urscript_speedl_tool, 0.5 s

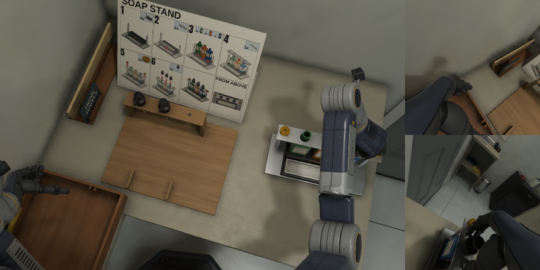R 398 919 316, 0 100 0, 93 0 -38, 47, tips 14 16 124, 24 78 126, 6 78 126, -10 40 62, -21 39 56. L -375 875 212, 60 75 30, 75 -39 -53, 96, tips 15 12 123, 21 -106 124, 4 -106 125, -13 -107 122, -28 -104 102. Base. Camera 1072, -1 94 35, 100 1 0

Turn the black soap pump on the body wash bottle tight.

speedl(in_tool([-0.001, 0.000, 0.001, 0.00, 0.00, -2.05]), a=5) # right
rq_move(129) # right
set_thumb([0.002, 0.000, 0.000]) # right
set_index([0.000, 0.000, 0.000]) # right
set_middle([0.000, 0.000, 0.000]) # right
set_ring([0.000, 0.000, 0.004]) # right
set_little([-0.001, -0.001, 0.004]) # right
speedl(in_tool([0.000, 0.000, -0.001, 0.00, 0.00, 0.00]), a=5) # left
rq_move(0) # left
set_thumb([0.000, 0.000, 0.000]) # left
set_index([0.000, 0.000, 0.000]) # left
set_middle([0.000, 0.000, 0.000]) # left
set_ring([0.000, 0.000, 0.000]) # left
set_little([0.000, 0.000, 0.000]) # left
set_base([0.000, 0.000, 0.000])
